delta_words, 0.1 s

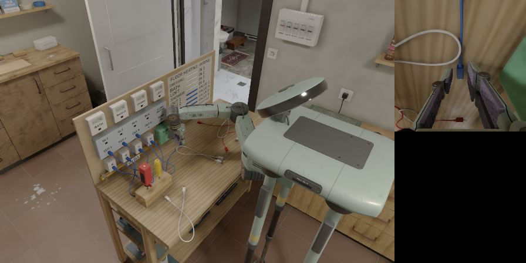R -94 1079 1291, 12 97 23, -89 0 46, 27. Base. Camera 1919, 1 62 79, 100 -1 0

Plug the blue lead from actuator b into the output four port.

R down 12 tipaway 0 B500500500
